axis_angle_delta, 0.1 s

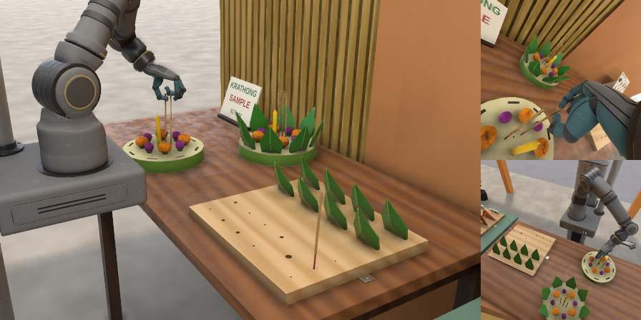R 387 263 145, 9 -5 -99, 76 -64 10, 6, tips 15 26 91, 15 52 92, 6 36 60. Base. Camera -148 -1013 507, 48 80 -36, 86 -51 0

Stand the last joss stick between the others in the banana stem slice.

position: 0.0 0.0 0.2; gripper: 0.6; thumb: 0.0 0.0 0.0; index: 0.0 0.1 0.0; middle: 0.0 0.0 0.2
base: 0.0 0.0 0.0
